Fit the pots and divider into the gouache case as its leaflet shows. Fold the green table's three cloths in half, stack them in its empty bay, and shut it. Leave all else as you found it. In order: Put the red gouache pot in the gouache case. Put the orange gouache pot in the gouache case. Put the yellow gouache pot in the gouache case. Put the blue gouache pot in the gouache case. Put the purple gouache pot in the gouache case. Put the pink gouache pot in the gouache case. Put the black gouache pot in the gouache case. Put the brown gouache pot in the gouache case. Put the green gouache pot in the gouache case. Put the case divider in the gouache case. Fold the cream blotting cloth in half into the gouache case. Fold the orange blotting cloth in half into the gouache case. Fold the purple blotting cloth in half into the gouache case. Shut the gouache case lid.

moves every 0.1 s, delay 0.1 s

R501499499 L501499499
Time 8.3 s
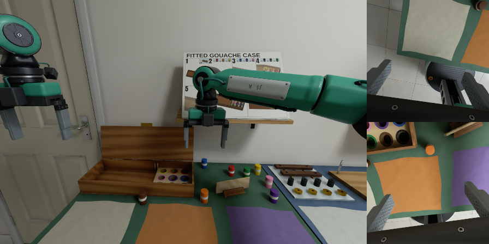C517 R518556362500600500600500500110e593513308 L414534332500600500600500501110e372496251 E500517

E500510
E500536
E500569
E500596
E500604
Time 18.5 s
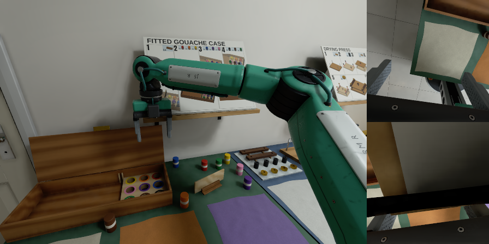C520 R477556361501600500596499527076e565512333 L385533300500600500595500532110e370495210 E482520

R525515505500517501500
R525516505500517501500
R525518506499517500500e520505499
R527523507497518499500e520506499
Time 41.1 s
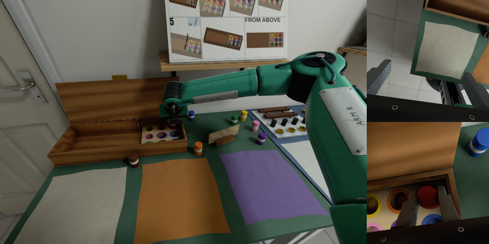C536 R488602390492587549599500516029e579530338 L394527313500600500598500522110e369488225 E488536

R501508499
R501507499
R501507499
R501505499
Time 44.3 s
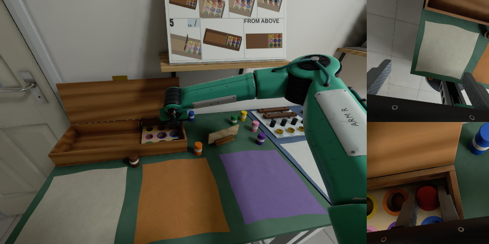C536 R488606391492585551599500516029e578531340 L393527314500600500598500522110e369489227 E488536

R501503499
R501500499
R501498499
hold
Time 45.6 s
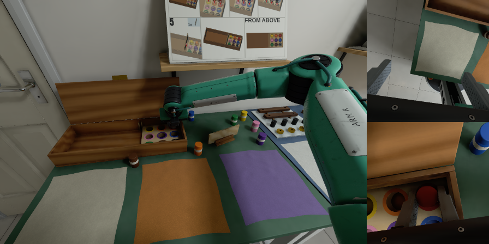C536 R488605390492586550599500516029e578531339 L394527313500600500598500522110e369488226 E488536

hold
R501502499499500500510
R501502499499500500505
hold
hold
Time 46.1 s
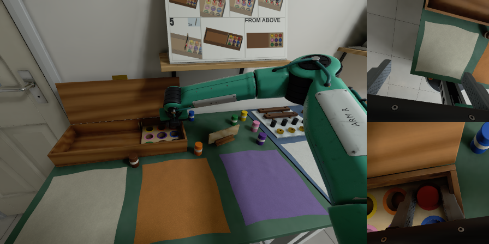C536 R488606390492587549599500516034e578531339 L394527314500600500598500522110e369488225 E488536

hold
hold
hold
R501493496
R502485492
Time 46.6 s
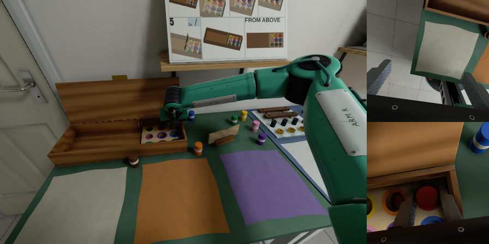C536 R488606390492587549599500516034e578531339 L394527313500600500598500522110e369488225 E488536

R503476486
R504472482
R509475477
R515482473500500500509
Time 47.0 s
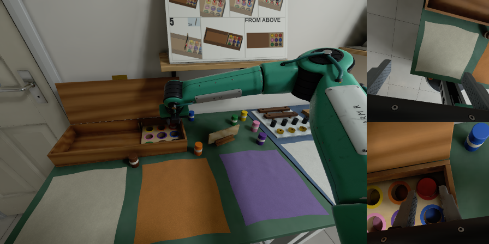C536 R489598385492587549599500516034e581527337 L394527313500600500598500522110e369488225 E488536

R520489471e521489490
R522492470e521490489
R522493470
R522494470
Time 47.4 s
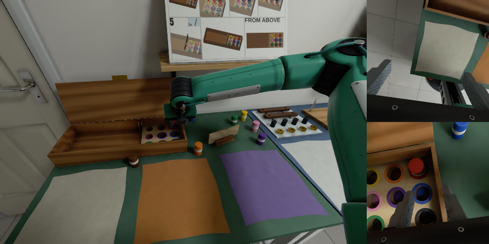C536 R496592374492586550599500516043e590522333 L394527314500600500598500522110e369488225 E488536

R522497470
R523501470
R523506471
R523509473e520502491
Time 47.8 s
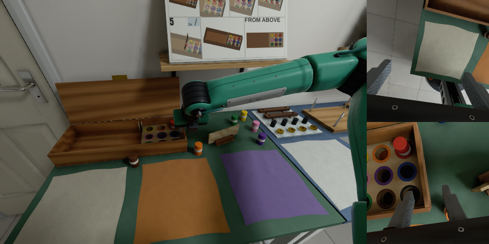C536 R504591363492586550599500516043e600521328 L394527314500600500598500522110e369488226 E488536

R522512474
R520515478
R513523491
R505528506
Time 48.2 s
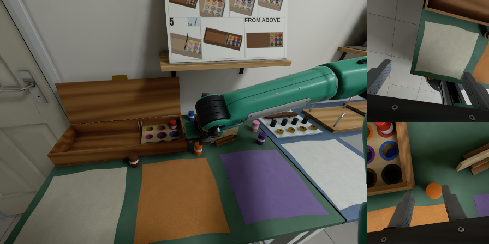C536 R514596351492586550599500516043e608522325 L394527314500600500598500522110e369488226 E488536

R500526512
R499519509
R500509504
hold
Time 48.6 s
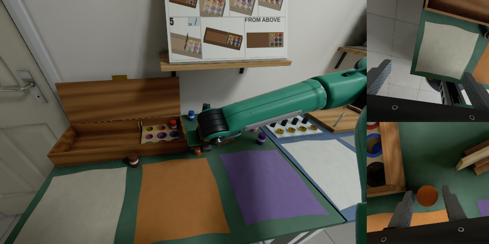C536 R515606354492587549599500516043e607528327 L394527314500600500598500522110e369488225 E488536

hold
hold
R500499499500500500460
R500499499500500500460
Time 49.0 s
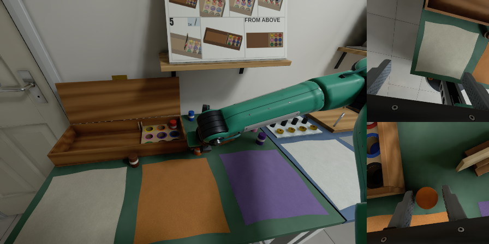C536 R515607355492587549599500516043e607529328 L394527314500600500598500522110e369488226 E488536

R500499499500500500460
hold
hold
hold
R501490499e501493497
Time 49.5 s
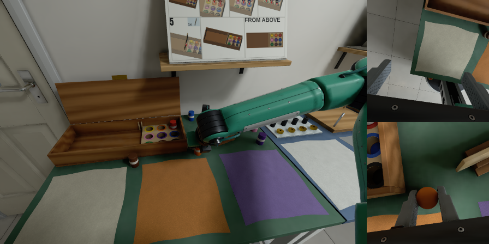C536 R515607355492587549599500516029e607529328 L394527314500600500598500522110e369488226 E488536

R501479498e502487494
R500465498e505482490
R498458498e503480489
R488461503
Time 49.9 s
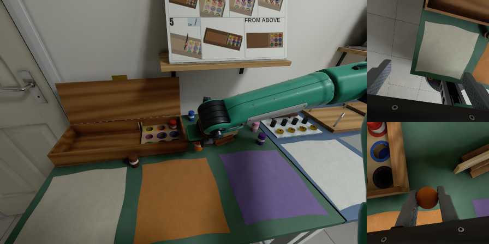C536 R515600354492587549599500516029e608524325 L394527314500600500598500522110e369488225 E488536

R477471509
R466485515
R460494518
R458499518
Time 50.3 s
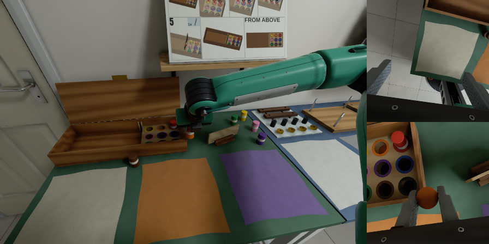C536 R504587359493587549599499516029e601518326 L394527314500600500598500522110e369488226 E488536

R457498518
R458498518e457499513
R460501519
R466510522
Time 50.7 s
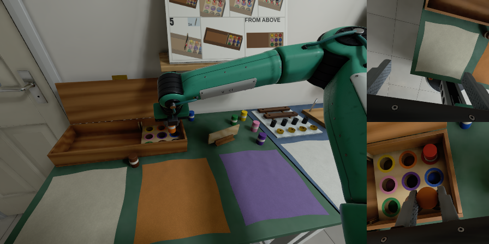C536 R486587367493587549599499516029e583517333 L394527314500600500598500522110e369488225 E488536

R474520527
R483524533
R489522535
R494515531
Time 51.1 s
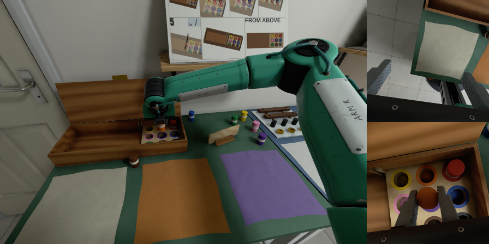C536 R476595379493587549599499516029e570523337 L394527314500600500598500522110e369488225 E488536

R497508524
R500502513
hold
R502499500
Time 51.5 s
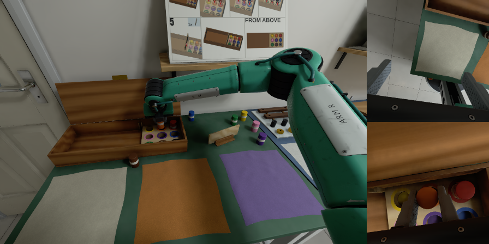C536 R474599387492587549599499516029e566528339 L394527313500600500598500522110e369488225 E488536

hold
hold
R502502501
R502505502
R502505502
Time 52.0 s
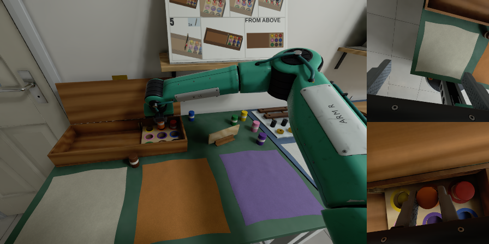C536 R474599388492587549599499516029e566528339 L394527313500600500598500522110e369488225 E488536

R501504501
R501504499
R501505499
R501506499
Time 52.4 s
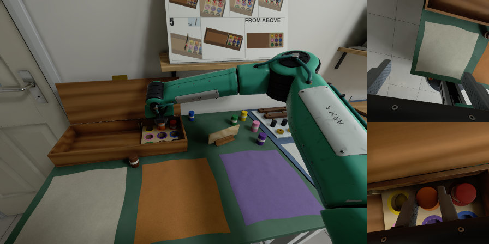C536 R474601389492587549599499516029e566530340 L394527313500600500598500522110e369488225 E488536

R501507500
R501507499
R501506499
R501505499
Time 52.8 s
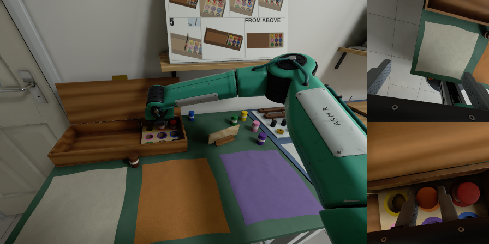C536 R474604389492587549599500516029e566531340 L394527313500600500598500522110e369488225 E488536

R501503499e498500500
R501502499
hold
hold
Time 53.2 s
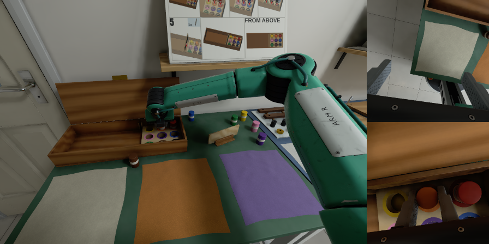C536 R474606389492586550599500516029e565531341 L394527313500600500598500522110e369488226 E488536

R501501500500500500510
R501501500500500500506
hold
R501499499
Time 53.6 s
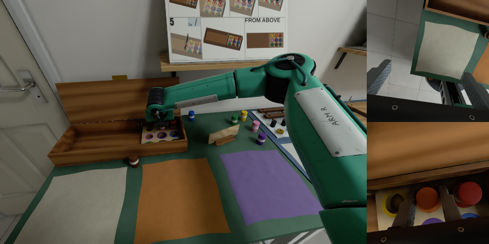C536 R474606389493586550599499516035e565531340 L394527314500600500598500522110e369488225 E488536

hold
hold
hold
hold
R502490493
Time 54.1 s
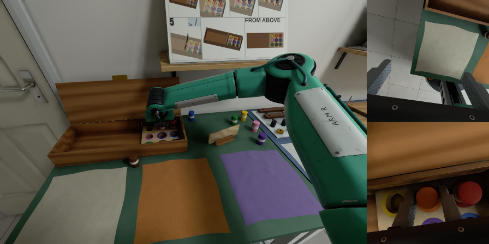C536 R474606389492586550599499516035e565531340 L394527313500600500598500522110e369488225 E488536

R503479487
R508468479
R515464473
R527468473
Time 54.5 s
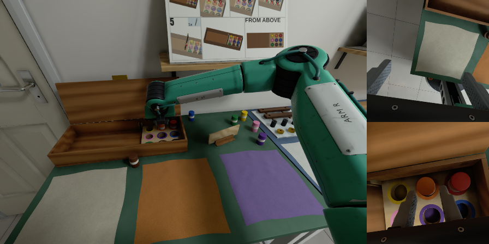C536 R476599384492586550599499516035e568527339 L394527313500600500598500522110e369488225 E488536

R539477478500500500510
R548488490
R552496502e548501487
R554500508e548505486
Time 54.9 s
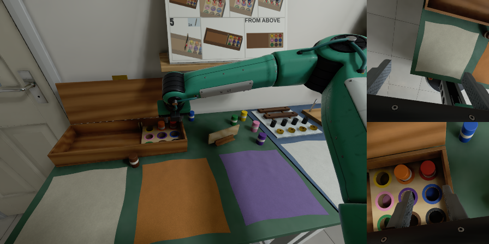C536 R492589376492586550599500516045e584521334 L394527314500600500598500522110e369488226 E488536

R554501509e547506484
R554500509
R554500508
R554501508
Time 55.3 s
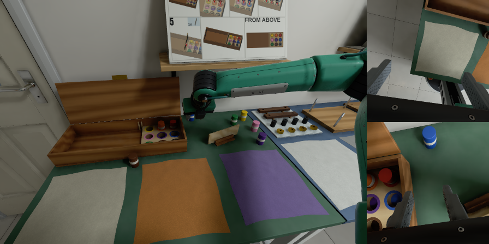C536 R512589379492586550599500516045e604523327 L394527314500600500598500522110e369488225 E488536

R553501509
R553500509e538512476
R553500508e535512475
R553500508e534514474
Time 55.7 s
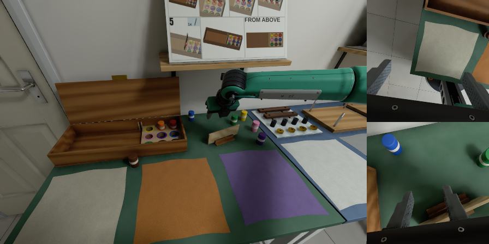C536 R534590383492586550599500516045e622529317 L394527314500600500598500522110e369488225 E488536

R553501509e531517475
R553500509e528517475
R552500509e525516475
R550503513e520515479
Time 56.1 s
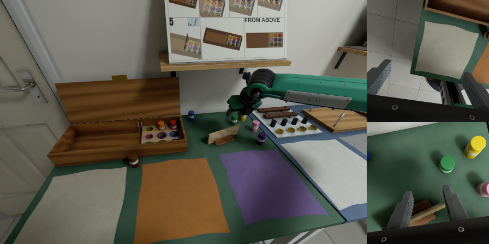C536 R558590388492586550599500517045e636535306 L394527314500600500598500522110e369488226 E488536

R547508519e514514486
R541515526e506512496
R533520532e498507505
R519525537e489502516
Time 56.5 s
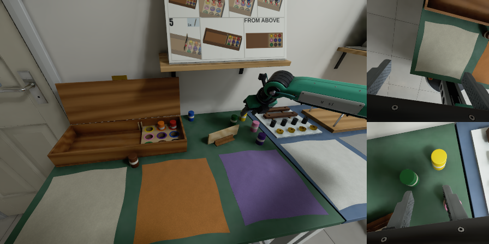C536 R577595397492587549599500517045e642541300 L394527314500600500598500522110e369488226 E488536

R507526539
R499522533
R496516524
R497507512
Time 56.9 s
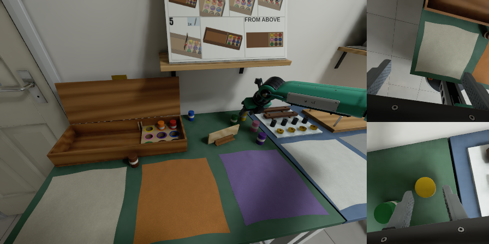C536 R580605412492587549599500516045e636542307 L394527314500600500598500522110e369488225 E488536

hold
R499498499
hold
hold
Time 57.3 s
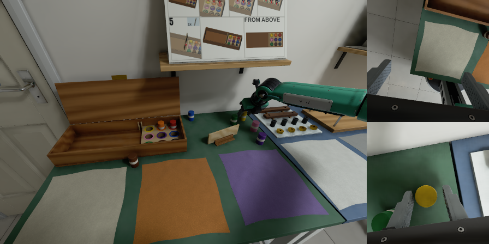C536 R580607414492586550599500516045e634543310 L394526314500600500598500522110e369488226 E488536

hold
R499498499
R498498499
hold
hold
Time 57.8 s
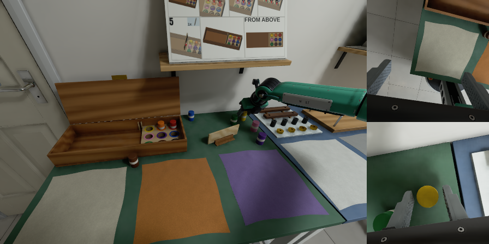C536 R579606414492586550599500516045e634543310 L394526314500600500598500522110e369488226 E488536

hold
R500499499500500500460
R500499499500500500460
R500499499500500500460
hold
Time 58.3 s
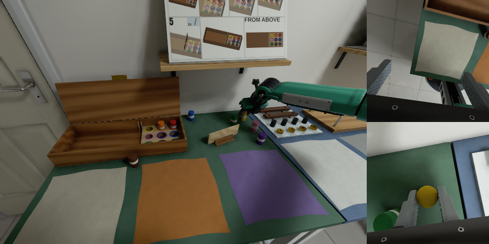C536 R579607414492586550599500516030e634543310 L394526314500600500598500522110e369488226 E488536

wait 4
R501491493
R502484485
R503478473
R502476464
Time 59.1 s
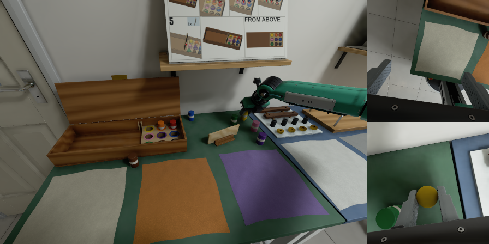C536 R580604411492586550599500516029e636542308 L394527314500600500598500522110e369488225 E488536

R497471463
R490469467e509493485
R477473472
R466480475
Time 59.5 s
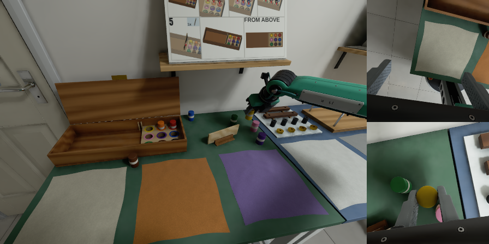C536 R578593398492586550599500516029e642542299 L394526314500600500598500521110e368488226 E488536

R459487479
R455491484
R454496488e478483522
R453499490e475481523
